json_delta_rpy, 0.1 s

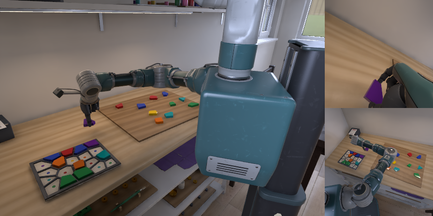R 591 -195 72, -1 -1 -100, 64 -77 0, 30, tips 15 16 124, 15 77 126, 7 45 63, -10 42 56, -22 42 51. Base. Camera 87 480 503, 23 -88 -42, -96 -27 2

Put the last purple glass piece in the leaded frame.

{"arm": {"position": {"x": 6.1, "y": 22.1, "z": 0.6}, "rotation": {"roll": -0.3, "pitch": 0.3, "yaw": 2.3}, "grip": 0.15}}
